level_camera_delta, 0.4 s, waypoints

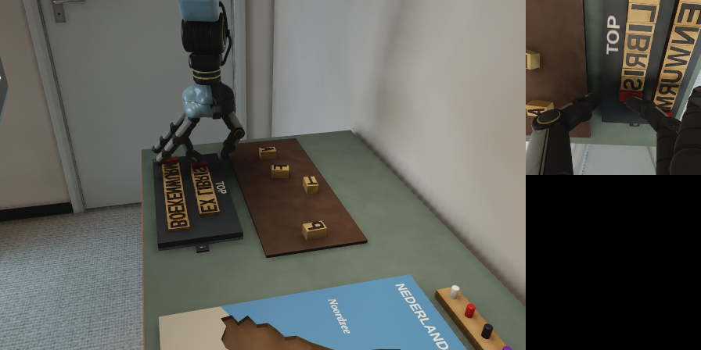R -117 487 954, 0 100 0, -97 0 -24, 42, tips 0 -34 176, 30 122 160, 0 31 176, -30 123 159. Camera 536, 0 50 87, 100 -1 0

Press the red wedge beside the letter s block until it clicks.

R501520500500500499503t500500500i500504496m500502502r500503497
